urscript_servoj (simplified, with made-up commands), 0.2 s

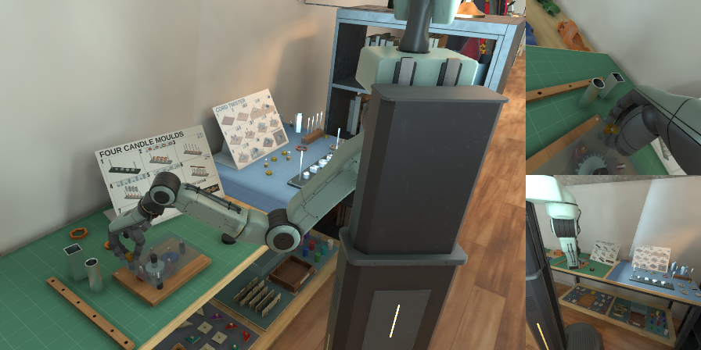R joints -90 32 88 -9 -84 13, 92 685 75, 0 0 -100, 26 97 0, 17, tips 19 38 148, 30 73 149, 8 74 150, -13 50 70. Torso joints 631. Base. Camera -801 357 821, 88 -5 -47, -4 -100 3
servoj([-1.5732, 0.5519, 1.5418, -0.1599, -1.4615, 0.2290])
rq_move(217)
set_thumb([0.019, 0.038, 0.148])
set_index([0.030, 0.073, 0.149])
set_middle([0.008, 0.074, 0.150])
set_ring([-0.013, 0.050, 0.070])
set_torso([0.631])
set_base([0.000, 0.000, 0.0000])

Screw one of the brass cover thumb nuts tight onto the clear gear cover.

servoj([-1.5958, 0.5581, 1.5333, -0.2342, -1.4810, 0.3388])
rq_move(251)
set_thumb([0.021, 0.063, 0.139])
set_index([0.028, 0.062, 0.146])
set_middle([0.007, 0.061, 0.144])
set_ring([-0.013, 0.050, 0.068])
set_base([0.000, 0.000, -0.0001])
